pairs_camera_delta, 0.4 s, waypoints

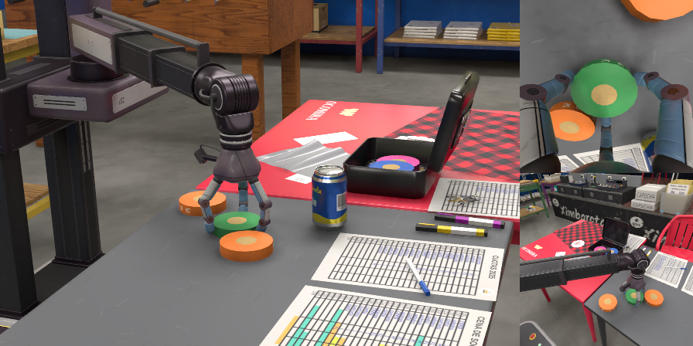R -40 92 1643, 3 95 32, 93 -14 35, 89, tips 0 -57 147, 44 25 147, -44 25 146. Camera 1354, -3 -95 -32

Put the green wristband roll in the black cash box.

position x=+0 y=-11 z=-4 grip=-15 thumb thumb_x=+0 thumb_y=+11 thumb_z=+0 index index_x=-16 index_y=-8 index_z=-2 middle middle_x=+17 middle_y=-9 middle_z=-2
